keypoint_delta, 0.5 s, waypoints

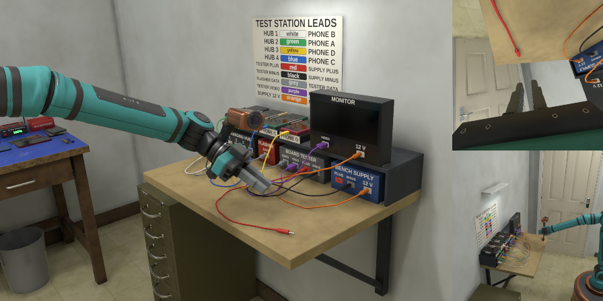R 59 424 946, 73 55 -41, 49 -1 87, 17. Camera 535, -2 33 94, 100 7 0

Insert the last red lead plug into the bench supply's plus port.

R531596472495499493497500492
